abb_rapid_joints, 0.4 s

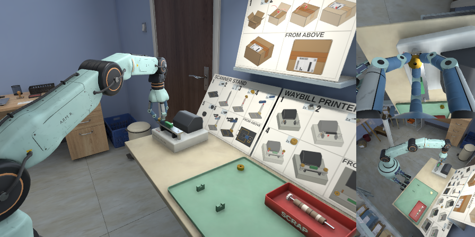R joints -26 53 36 -5 81 74, 598 290 103, 0 0 -100, 67 -74 0, 18, tips 0 -17 147, 14 8 146, -15 10 146. Torso joints 191. Base. Camera 32 -499 488, 60 70 -37, 75 -67 -5
MoveAbsJ [-25.7,53.5,36.0,-4.7,81.1,73.6], vmax, fine, tool0;
g_MoveTo 18.3;
Set_thumb [0.0,-17.4,146.6];
Set_index [13.6,8.2,145.9];
Set_middle [-14.9,10.4,146.0];
Set_torso [191.4];
Set_base [0.0,0.0,0.0];

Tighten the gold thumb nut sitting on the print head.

MoveAbsJ [-25.7,53.4,35.9,-4.8,81.5,74.0], vmax, fine, tool0;
g_MoveTo 28.6;
Set_thumb [0.0,-23.8,147.0];
Set_index [19.2,11.5,146.7];
Set_middle [-20.3,13.6,146.6];
Set_base [-0.1,-0.1,0.0];
